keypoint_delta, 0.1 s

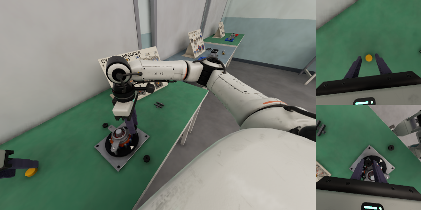R -106 381 278, 0 100 0, -6 0 -100, 33. L -484 422 125, -16 94 31, 89 0 45, 53. Base. Camera 465, 0 67 74, 100 0 0

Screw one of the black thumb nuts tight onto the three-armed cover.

R500500500495500480505500520 B500500500
